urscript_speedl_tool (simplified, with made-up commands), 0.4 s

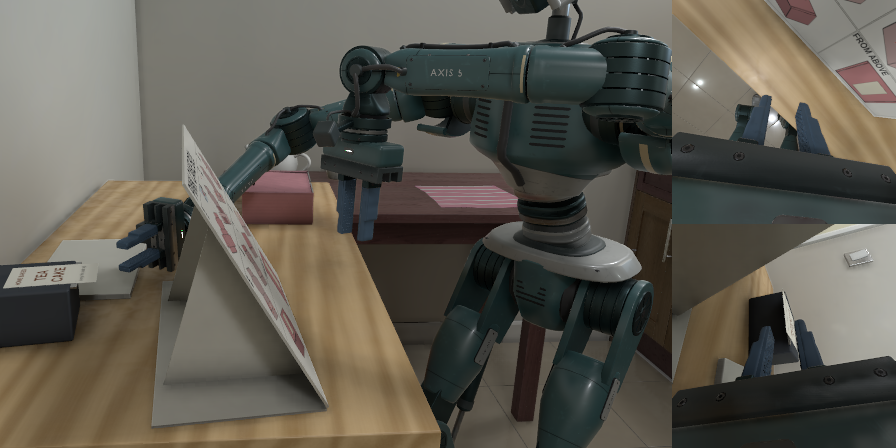R -304 326 914, -36 7 -93, -2 -100 -6, 26. L 35 249 835, -5 100 -3, -66 0 75, 30. Base. Camera 405, 1 28 96, 100 -3 0

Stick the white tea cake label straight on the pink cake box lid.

right: speedl(in_tool([0.000, 0.006, 0.133, 0.00, 0.00, 0.00]), a=5)
right: rq_move(212)
left: speedl(in_tool([0.000, 0.000, 0.000, 0.00, 0.00, 0.00]), a=5)
left: rq_move(185)
set_base([0.000, 0.000, 0.000])
